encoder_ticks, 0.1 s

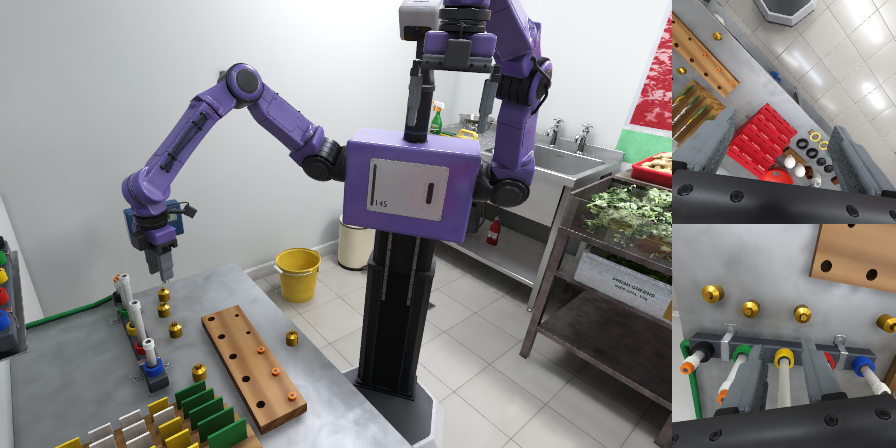R joints 156 37 -18 94 -13 -61 21, 455 -517 170, 0 0 -100, 34 94 0, 36. L joints 159 -5 30 45 57 -152 90, 459 74 581, 0 0 -100, 0 100 0, 94. Torso joints 812. Base. Camera 1106 76 704, -87 -23 -44, -28 96 4
3823,2469,1838,3118,1895,1352,2288,36,3857,1986,2386,2558,2695,323,3074,94,812,0,0,2048

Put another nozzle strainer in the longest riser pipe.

3811,2413,1868,3229,1873,1451,2340,36,3859,1987,2385,2562,2690,329,3069,94,812,0,0,2048
